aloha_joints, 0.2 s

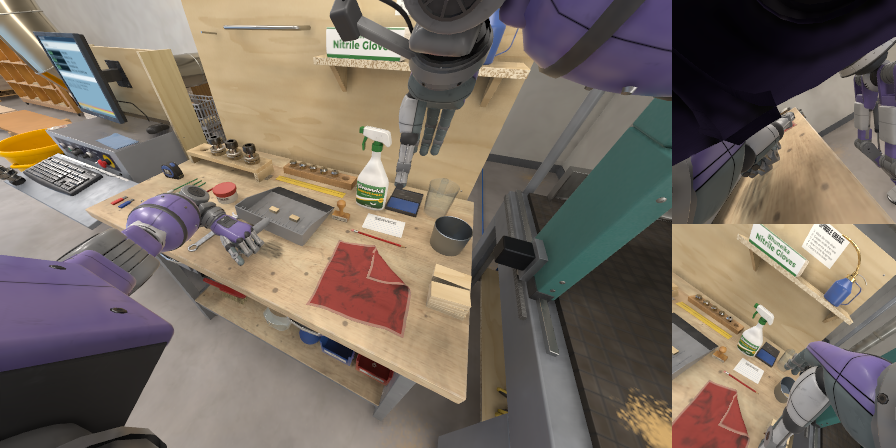R joints 129 12 -83 100 -104 96 -94, 456 71 1239, 0 0 -100, 100 0 0, 96, tips 15 -12 123, 21 106 124, 4 106 125, -13 107 122. L joints 49 54 -22 41 114 -109 -112, 375 412 910, -5 -44 -89, -4 90 -44, 0, tips 66 -95 79, 23 -49 61, 5 -44 67, -12 -47 69. Torso joints 496. Camera 125 36 1396, 67 32 -67, 43 -90 0
[0.848, 0.937, -0.376, 0.715, 1.991, -1.900, -1.958, 0.00, 0.066, -0.095, 0.079, 0.023, -0.049, 0.061, 0.005, -0.044, 0.067, -0.012, -0.047, 0.069, 2.251, 0.208, -1.454, 1.737, -1.816, 1.671, -1.639, 1.00, 0.015, -0.012, 0.123, 0.021, 0.106, 0.124, 0.004, 0.106, 0.125, -0.013, 0.107, 0.122, 0.496]

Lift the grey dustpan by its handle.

[0.724, 1.019, -0.273, 0.928, 2.085, -1.822, -1.892, 0.00, 0.065, -0.096, 0.079, 0.023, -0.050, 0.060, 0.005, -0.045, 0.065, -0.012, -0.047, 0.067, 2.250, 0.210, -1.454, 1.739, -1.816, 1.671, -1.639, 1.00, 0.015, -0.012, 0.123, 0.021, 0.106, 0.124, 0.004, 0.106, 0.125, -0.013, 0.107, 0.122, 0.496]
